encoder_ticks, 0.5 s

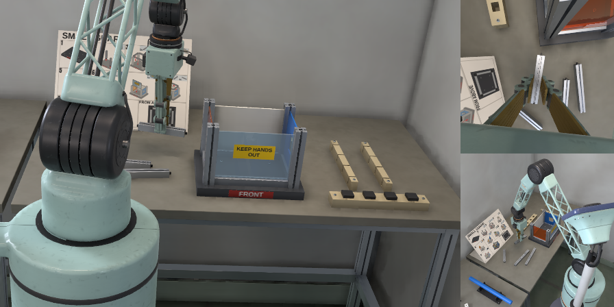R joints 13 35 120 0 24 92, 664 -151 96, 1 0 -100, -97 25 -1, 19. Torso joints 161. Base. Camera -1125 -116 888, 89 -12 -44, -9 -99 9
2199,2450,3414,2043,2323,3090,19,161,0,0,2048

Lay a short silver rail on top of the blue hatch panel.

2218,2351,3373,2042,2467,3113,0,161,0,0,2048
